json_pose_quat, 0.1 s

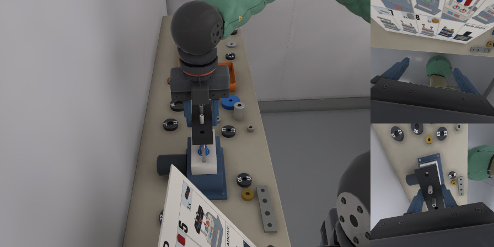R 750 -95 181, 0 0 -100, -99 -15 0, 42. L 553 264 233, 0 0 -100, 0 -100 0, 110. Camera 666 401 633, 18 -72 -67, -98 -17 -8
{"right": {"position": [0.750, -0.095, 0.181], "rotation": [0.001, 0.759, -0.651, 0.000], "gripper": 0.042}, "left": {"position": [0.553, 0.264, 0.233], "rotation": [0.001, -1.000, 0.000, 0.001], "gripper": 0.110}}

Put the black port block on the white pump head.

{"right": {"position": [0.749, -0.095, 0.176], "rotation": [0.002, 0.757, -0.654, 0.000], "gripper": 0.032}, "left": {"rotation": [0.001, -1.000, 0.000, 0.000]}}
